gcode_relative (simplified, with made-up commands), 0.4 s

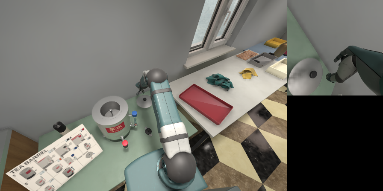R 748 -77 199, 10 -31 -94, 95 30 0, 31, tips 15 15 124, 15 79 125, 6 43 74. Base. Camera 14 148 990, 63 -21 -75, -32 -95 0

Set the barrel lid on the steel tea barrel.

G91 G1 X9.5 Y-33.0 Z-74.6 A0.0 B0.1 C-2.4 S30.8
